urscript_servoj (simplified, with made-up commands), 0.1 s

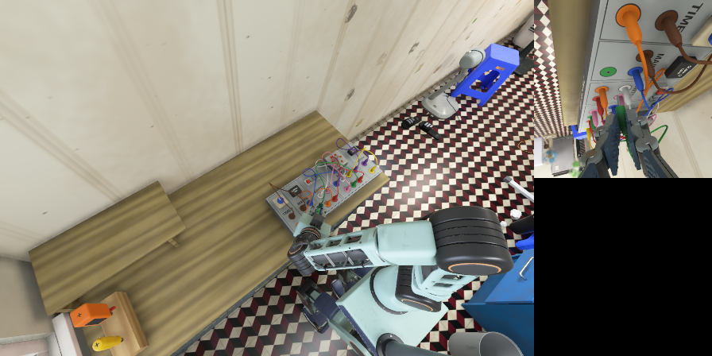R joints -32 14 12 135 -59 69 150, 376 29 130, 38 -71 -59, 89 46 1, 11. Torso joints 312. Base. Camera 248 396 952, 36 -30 -88, -58 -81 4
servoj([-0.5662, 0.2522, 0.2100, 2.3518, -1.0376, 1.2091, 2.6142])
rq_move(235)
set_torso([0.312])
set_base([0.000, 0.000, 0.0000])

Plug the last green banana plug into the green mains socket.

servoj([-0.5689, 0.3352, 0.1937, 2.3704, -1.0936, 1.1723, 2.7030])
rq_move(245)
set_base([0.000, 0.000, 0.0001])
